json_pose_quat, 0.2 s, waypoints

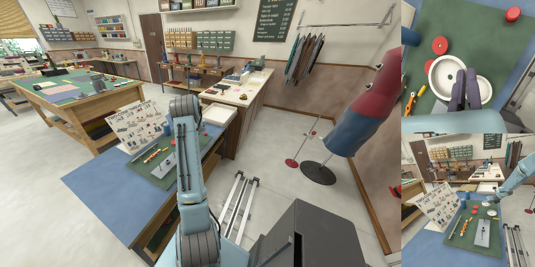R 423 -535 112, 47 -42 -78, -80 -58 -17, 5. Base. Head -59 36. Camera -15 109 691, 41 -69 -59, -86 -51 0
{"arm": {"position": [0.423, -0.535, 0.112], "rotation": [0.074, 0.827, -0.453, 0.325], "gripper": 0.005}, "base": [0.000, 0.000, 0.000], "head": [-1.036, 0.632]}

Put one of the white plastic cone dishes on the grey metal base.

{"arm": {"position": [0.424, -0.475, 0.122], "rotation": [0.065, 0.840, -0.428, 0.327], "gripper": 0.000}}
